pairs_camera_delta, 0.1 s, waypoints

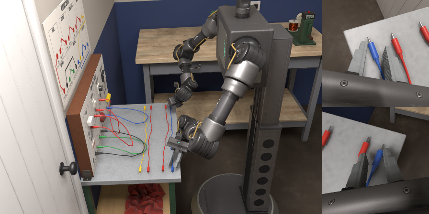R 62 -16 2037, -33 28 90, 85 -32 42, 27. L 58 275 1589, -33 94 -11, -85 -24 46, 27. Base. Camera 1128, -5 -84 -54

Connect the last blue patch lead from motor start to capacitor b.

R: position x=-2 y=+12 z=+6 rotation rx=+0.1 ry=+1.2 rz=+0.8 | L: position x=-2 y=+10 z=+7 rotation rx=+0.0 ry=-1.4 rz=-0.3 | base forward=+0 left=+0 turn_left=+0.0
